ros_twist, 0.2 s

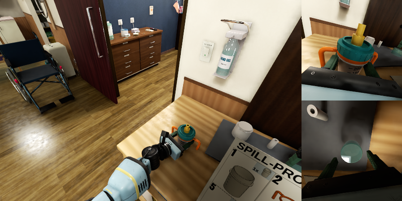R 311 -632 83, 1 1 -100, -55 -84 -1, 88. L 536 -238 62, 45 -88 -10, -89 -46 1, 65. Base. Camera 154 -12 622, 77 -11 -63, -14 -99 0

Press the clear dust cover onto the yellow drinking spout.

right_twist: {linear: {x: -0.002, y: -0.002, z: -0.010}, angular: {x: 0.00, y: 0.00, z: 0.00}}
right_gripper: {position: 0.088}
left_twist: {linear: {x: 0.000, y: 0.000, z: 0.000}, angular: {x: 0.00, y: 0.00, z: 0.00}}
left_gripper: {position: 0.055}
cmd_vel: {linear: {x: 0.000, y: 0.000}, angular: {z: 0.00}}
